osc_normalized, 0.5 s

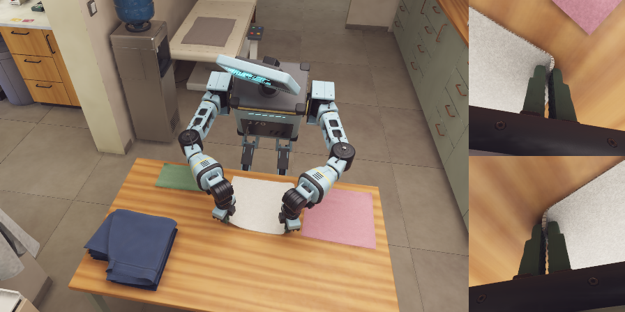R 632 -112 819, -8 4 -100, -94 33 9, 5. L 636 150 821, -7 -2 -100, 94 33 -8, 6. Base. Camera 1484 76 2033, -71 -13 -69, -17 99 0

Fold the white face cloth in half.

[-0.151, 0.007, 0.302, -0.038, -0.073, 0.118, 0.88, -0.151, -0.006, 0.310, 0.030, -0.072, -0.119, 0.98, 0.000, 0.000, 0.000]
